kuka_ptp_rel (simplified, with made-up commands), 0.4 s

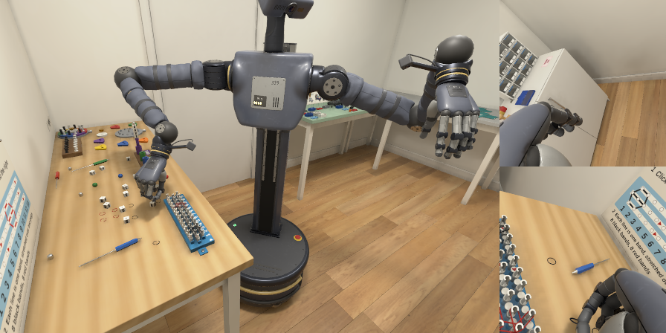R joints 86 69 -117 125 24 -55 87, 476 -280 60, 7 0 -100, 100 -5 7, 0, tips 17 41 107, 19 51 108, 7 44 67, -10 42 60, -22 41 54. L joints -7 70 48 121 79 -99 16, 390 459 320, 0 0 -100, -100 0 0, 96, tips 15 12 123, 21 -106 124, 4 -106 125, -13 -107 122, -28 -104 102. Torso joints 657. Base. Camera 1032 164 530, -86 -21 -47, -25 97 3

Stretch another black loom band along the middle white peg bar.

R: PTP_REL {A1 1.35, A2 -5.78, A3 0.43, A4 -3.94, A5 4.84, A6 5.44, A7 -8.42}
